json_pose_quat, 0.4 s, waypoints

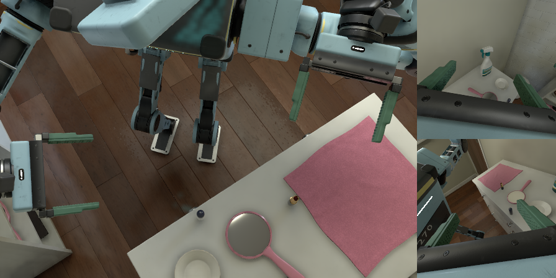R 469 -18 316, -37 84 -40, 93 34 -13, 110. L 350 363 453, 93 -7 -36, -13 -98 -14, 110. Camera 595 221 976, -33 -6 -94, -20 98 1
{"right": {"position": [0.469, -0.018, 0.316], "rotation": [0.479, -0.508, -0.665, -0.265], "gripper": 0.110}, "left": {"position": [0.350, 0.363, 0.453], "rotation": [0.021, -0.819, 0.096, -0.565], "gripper": 0.110}}

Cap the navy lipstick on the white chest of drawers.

{"right": {"position": [0.468, -0.019, 0.325]}, "left": {"position": [0.350, 0.363, 0.462]}}
